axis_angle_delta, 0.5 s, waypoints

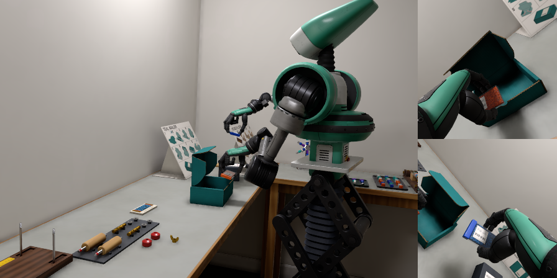R 493 -267 1076, 18 15 -97, 77 60 23, 42, tips 16 19 124, 23 75 126, 7 75 125, -10 43 56, -22 42 51. L 397 -59 928, 22 9 -97, -94 -24 -23, 41, tips 15 -16 124, 24 -73 125, 6 -73 125, -10 -43 56, -22 -42 51. Base. Camera -356 1412 1292, 50 -85 -14, -86 -51 5

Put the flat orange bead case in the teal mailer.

right position: 0.0 0.0 0.0; gripper: 2.7; thumb: 0.0 1.1 -0.2; index: 0.0 -0.5 -0.1; middle: 0.0 -0.6 -0.1; ring: 0.0 0.0 0.0; little: 0.0 0.0 0.0
left position: 2.6 -1.9 -0.3; rotation: -0.15 -0.41 -0.90 1.7; gripper: 2.7; thumb: 0.1 -1.2 -0.2; index: -0.1 0.6 -0.1; middle: 0.0 0.7 -0.2; ring: 0.0 0.0 0.0; little: 0.0 0.0 0.0
base: 0.0 0.0 0.0
